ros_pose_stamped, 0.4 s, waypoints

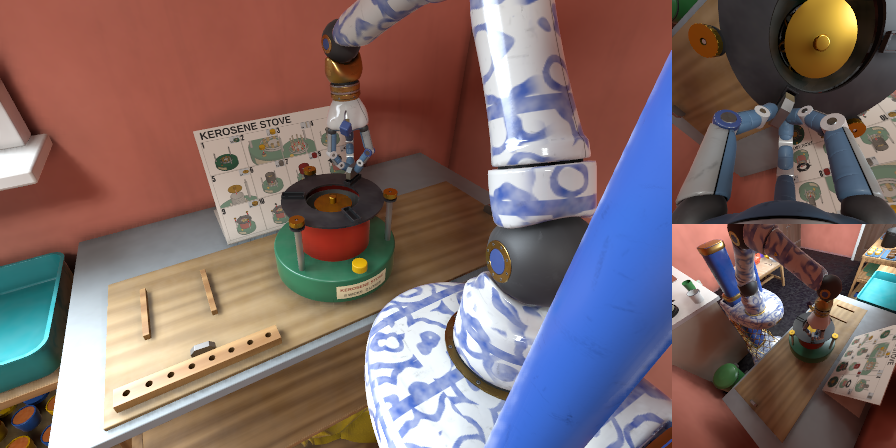R 526 -19 1008, -6 -4 -100, 87 49 -7, 7, tips 0 -16 146, 6 6 143, -6 6 143. Base. Camera -107 336 1366, 73 -36 -58, -46 -89 -3
pose: {position: {x: 0.5264, y: -0.0190, z: 1.0079}, orientation: {x: -0.503, y: -0.864, z: 0.034, w: 0.017}}
gripper: {position: 0.0066}
thumb: {thumb_x: 0.0000, thumb_y: -0.0164, thumb_z: 0.1461}
index: {index_x: 0.0060, index_y: 0.0064, index_z: 0.1430}
middle: {middle_x: -0.0061, middle_y: 0.0064, middle_z: 0.1429}
base: {forward: 0.0000, left: 0.0000, turn_left: 0.000}

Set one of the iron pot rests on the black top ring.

pose: {position: {x: 0.5276, y: -0.0180, z: 0.9943}, orientation: {x: -0.499, y: -0.866, z: 0.037, w: 0.013}}
gripper: {position: 0.0006}
thumb: {thumb_x: 0.0000, thumb_y: -0.0014, thumb_z: 0.1388}
index: {index_x: -0.0047, index_y: -0.0029, index_z: 0.1352}
middle: {middle_x: 0.0038, middle_y: -0.0028, middle_z: 0.1358}
base: {forward: 0.0000, left: 0.0001, turn_left: 0.000}
